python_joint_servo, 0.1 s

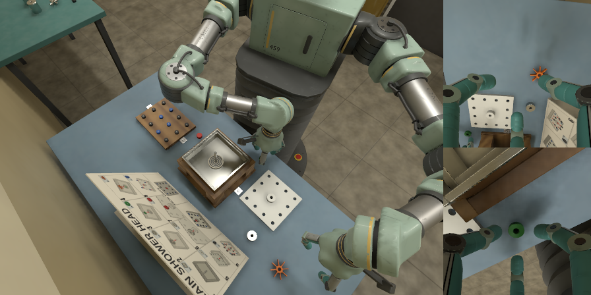R joints 84 1 -102 112 -130 97 69, 331 74 44, 0 0 -100, -97 -24 0, 47, tips 0 -31 147, 28 17 147, -27 16 147. L joints 89 45 -80 76 -135 122 9, 577 336 171, 0 0 -100, 94 34 0, 62, tips 0 39 146, 34 -20 147, -34 -19 147. Torso joints 368. Base. Camera 744 160 818, -40 -26 -88, -52 85 -1
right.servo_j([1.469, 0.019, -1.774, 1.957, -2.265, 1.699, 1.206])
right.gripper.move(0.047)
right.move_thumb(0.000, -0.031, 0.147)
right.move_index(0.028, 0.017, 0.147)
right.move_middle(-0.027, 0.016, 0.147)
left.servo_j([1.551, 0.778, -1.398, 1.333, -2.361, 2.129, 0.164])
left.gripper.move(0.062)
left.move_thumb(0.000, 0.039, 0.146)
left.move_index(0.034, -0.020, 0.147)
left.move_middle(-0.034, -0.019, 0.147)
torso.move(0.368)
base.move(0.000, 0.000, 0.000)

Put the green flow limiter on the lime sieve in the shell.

right.servo_j([1.457, 0.020, -1.786, 1.948, -2.277, 1.688, 1.205])
right.gripper.move(0.040)
right.move_thumb(0.000, -0.027, 0.146)
right.move_index(0.023, 0.014, 0.146)
right.move_middle(-0.023, 0.013, 0.146)
left.gripper.move(0.061)
left.move_thumb(0.000, 0.039, 0.147)
left.move_index(0.034, -0.019, 0.147)
left.move_middle(-0.034, -0.020, 0.147)
